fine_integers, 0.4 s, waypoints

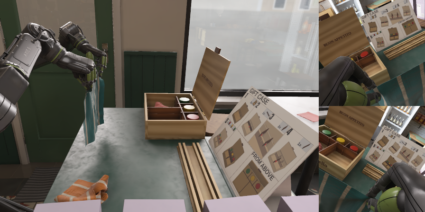R 444 -30 1086, 15 24 -96, 98 7 17, 0, tips 11 42 123, 17 50 125, 6 45 63, -10 43 56, -22 42 51. L 446 172 1074, 13 -32 -94, -98 8 -16, 0, tips 16 -39 125, 18 -52 126, 6 -45 63, -10 -43 56, -22 -41 51. Base. Camera 614 -832 1347, 9 92 -38, 100 -8 4
44440,-3019,108633,-20547,-22612,-4381,0,1060,4217,12339,1685,4978,12515,615,4475,6293,-993,4313,5576,-2182,4196,5081,44587,17233,107415,19956,-22105,5004,0,1570,-3889,12493,1780,-5204,12578,612,-4468,6286,-967,-4267,5589,-2185,-4148,5101,0,0,0

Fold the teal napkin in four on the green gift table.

44365,-3147,108199,-20409,-22512,-4473,39,1680,5812,11745,2083,3008,11599,616,4468,6280,-1032,4271,5576,-2141,4185,5100,44381,17275,108679,20444,-22539,4520,0,1697,-5898,11696,1973,-3379,11775,614,-4455,6287,-1016,-4222,5606,-2152,-4150,5098,0,3,-2
